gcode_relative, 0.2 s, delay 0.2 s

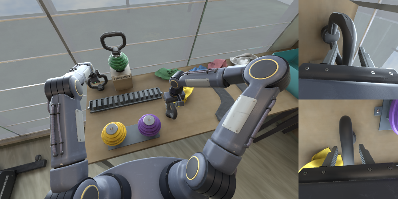R 458 -221 103, 0 0 -100, -11 99 0, 52. L 782 259 105, 55 5 -83, 79 30 54, 52. Base. Camera 47 -12 756, 59 -10 -80, -16 -99 0

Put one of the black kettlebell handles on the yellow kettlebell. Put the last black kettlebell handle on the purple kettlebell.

T1 G91 G1 X-0.3 Y-0.1 Z0.1 A0.0 B0.0 C0.0 S12.2
T2 G91 G1 X0.0 Y0.0 Z0.0 A0.0 B0.2 C0.0 S11.7
